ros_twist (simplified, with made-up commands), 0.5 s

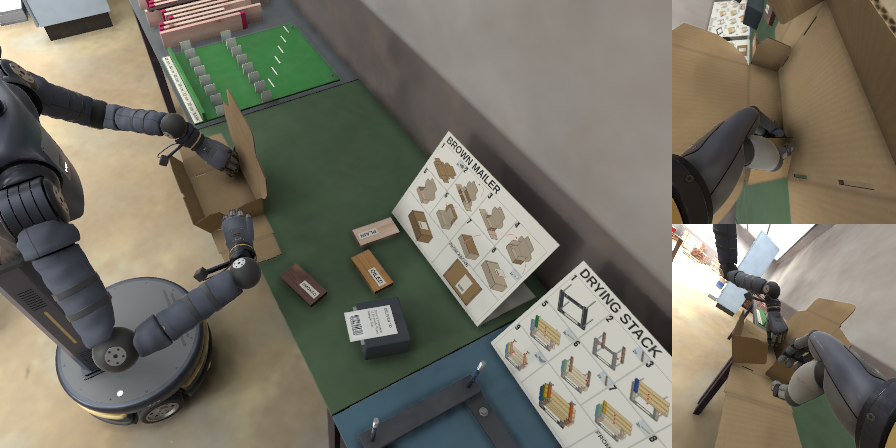R 434 -226 893, 14 58 -80, 18 78 60, 31, tips 15 24 124, 21 70 125, 4 70 125, -12 71 121, -28 73 110. L 524 62 824, 46 16 -88, -36 93 -2, 0, tips 20 -46 121, 19 -58 126, 2 -51 125, -12 -47 119, -27 -49 109. Base. Camera 301 -1046 1933, 29 54 -79, 88 -48 0

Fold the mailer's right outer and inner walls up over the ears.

right_twist: {linear: {x: -0.048, y: -0.174, z: -0.102}, angular: {x: 0.60, y: -0.13, z: 0.00}}
right_gripper: {position: 0.031}
right_thumb: {thumb_x: 0.000, thumb_y: 0.000, thumb_z: 0.000}
right_index: {index_x: 0.000, index_y: 0.000, index_z: 0.000}
right_middle: {middle_x: 0.000, middle_y: 0.000, middle_z: 0.000}
right_ring: {ring_x: 0.000, ring_y: 0.000, ring_z: 0.000}
right_little: {little_x: 0.000, little_y: 0.000, little_z: 0.000}
left_twist: {linear: {x: -0.001, y: 0.000, z: -0.047}, angular: {x: 0.00, y: 0.00, z: 0.00}}
left_gripper: {position: 0.000}
left_thumb: {thumb_x: 0.000, thumb_y: 0.000, thumb_z: 0.000}
left_index: {index_x: 0.000, index_y: 0.000, index_z: 0.000}
left_middle: {middle_x: 0.000, middle_y: 0.000, middle_z: 0.000}
left_ring: {ring_x: 0.000, ring_y: 0.002, ring_z: 0.001}
left_little: {little_x: 0.000, little_y: 0.000, little_z: 0.000}
cmd_vel: {linear: {x: 0.000, y: 0.000}, angular: {z: 0.000}}
